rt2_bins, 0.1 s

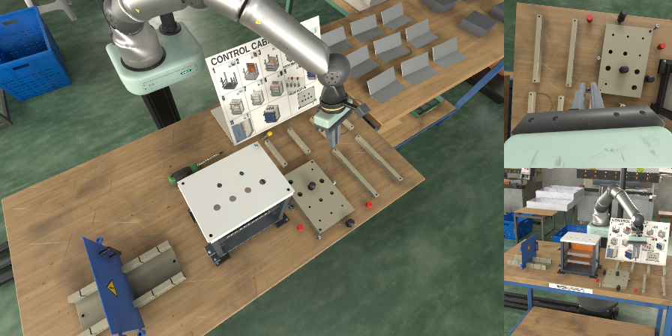R 703 358 134, 35 8 -93, 22 -98 0, 9. Base. Camera 935 -81 750, -40 26 -88, 52 86 2

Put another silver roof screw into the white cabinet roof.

0 132 116 142 128 129 139 254 128 128 128
